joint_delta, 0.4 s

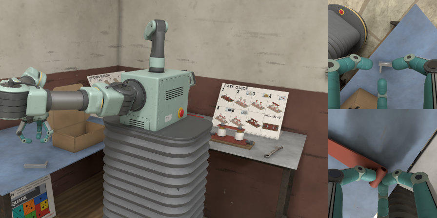R joints 76 78 -92 125 -134 89 29, 375 -385 16, 12 -1 -99, -99 7 -12, 7, tips 0 -20 132, 5 5 132, -6 5 132. L joints 112 77 -105 133 -118 112 90, 328 351 150, -1 0 -100, 33 94 0, 38, tips 0 27 133, 23 -13 133, -23 -14 133. Torso joints 337. Base. Camera -613 1065 590, 47 -85 -25, -87 -50 6

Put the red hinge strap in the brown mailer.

R552513532519526577459504t500520485i478485474m522485474 L500500500500500500500501t500499500i500500500m500500501 B500500500
